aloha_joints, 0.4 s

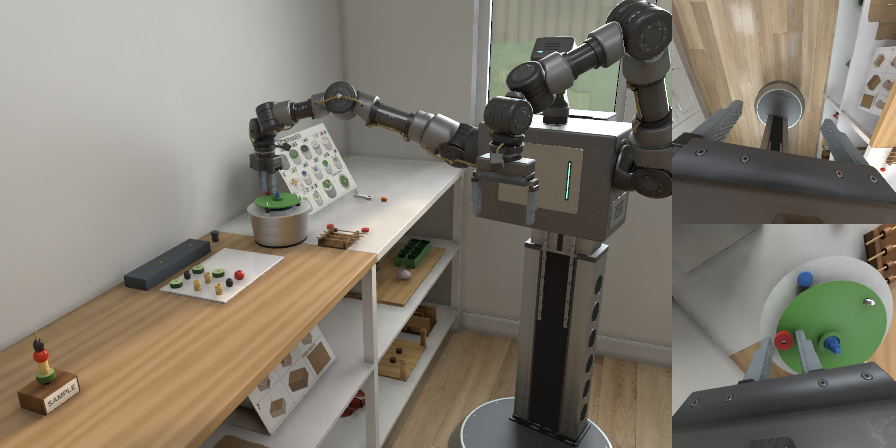R joints -33 117 -27 46 -53 58 69, 280 -859 155, 0 0 -100, 0 100 0, 33. L joints 154 -1 -138 105 -26 51 -162, 453 56 300, 0 0 -100, 0 -100 0, 110. Torso joints 727. Base. Camera 1612 593 743, -71 -62 -34, -64 76 -4
[2.691, -0.024, -2.408, 1.834, -0.457, 0.897, -2.819, 1.00, -0.578, 2.048, -0.465, 0.795, -0.920, 1.015, 1.197, 0.30, 0.727, 0.000, 0.000, 0.000]

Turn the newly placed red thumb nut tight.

[2.692, -0.023, -2.408, 1.835, -0.457, 0.897, -2.819, 1.00, -0.544, 2.069, -0.560, 0.854, -0.781, 1.032, 0.911, 0.30, 0.727, 0.000, 0.000, 0.000]
